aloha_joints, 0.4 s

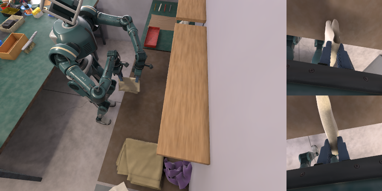R joints 74 34 -83 128 66 -107 86, 360 -126 978, 22 -18 -96, 5 -98 20, 15. L joints 95 -6 -106 60 114 -72 -117, 478 -118 979, -12 -20 -97, 5 -98 19, 15. Torso joints 443. Base. Camera 650 -826 1929, -9 52 -85, 98 17 0
[1.652, -0.100, -1.846, 1.047, 1.996, -1.249, -2.042, 0.13, 1.293, 0.598, -1.446, 2.241, 1.143, -1.874, 1.496, 0.14, 0.443, 0.000, 0.000, 0.000]

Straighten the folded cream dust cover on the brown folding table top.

[1.639, -0.155, -1.844, 0.972, 1.999, -1.290, -2.112, 0.10, 1.311, 0.620, -1.468, 2.243, 1.164, -1.839, 1.552, 0.10, 0.445, 0.000, 0.000, 0.000]
